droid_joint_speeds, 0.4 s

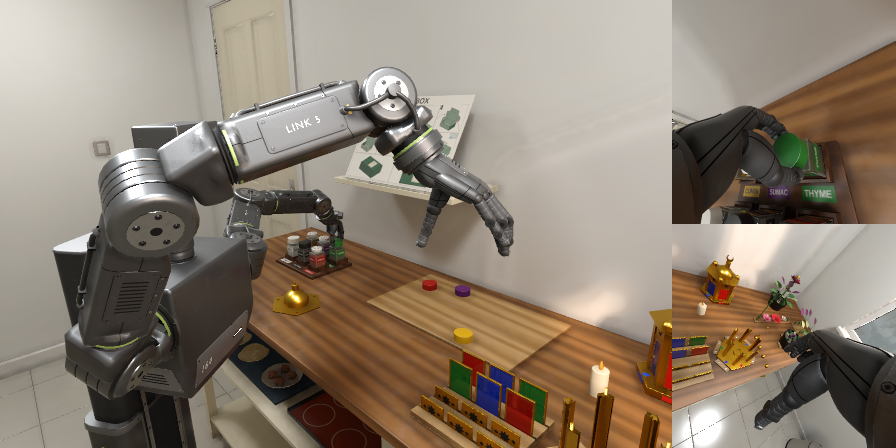R joints 151 15 -130 65 126 -73 36, 567 -108 1299, 0 0 -100, 100 0 0, 81, tips 13 -10 103, 18 89 104, 3 90 105, -11 90 102, -24 88 86. L joints 70 122 -89 68 86 -47 35, 113 832 955, 0 -1 -100, -16 -99 1, 41, tips 12 -12 104, 19 -66 106, 6 -65 106, -9 -36 47, -18 -35 43. Torso joints 671. Base. Camera 570 -663 1491, -28 92 -29, 96 28 -5

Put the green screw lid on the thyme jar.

[0.00, 0.00, 0.00, 0.00, 0.00, 0.00, 0.00, 0.00, 0.000, 0.000, 0.000, 0.000, 0.000, 0.000, 0.000, 0.000, 0.000, 0.000, 0.000, 0.000, 0.000, 0.000, 0.000, 0.81, -0.43, 0.06, -1.27, 0.87, -0.91, -2.89, 0.68, 0.000, 0.000, 0.000, 0.000, 0.000, 0.000, 0.000, 0.000, 0.000, 0.000, 0.000, 0.000, 0.000, 0.000, 0.000, 0.000, 0.000, 0.000, 0.000]
